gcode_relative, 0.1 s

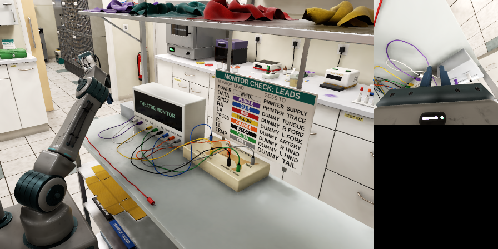R 492 456 981, 32 -23 -92, 59 81 0, 19. Base. Camera -20 -827 1437, 56 72 -40, 79 -61 1

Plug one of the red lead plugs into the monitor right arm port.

G91 G1 X-13.5 Y1.3 Z-3.2 A1.2 B1.4 C-1.7 S18.6
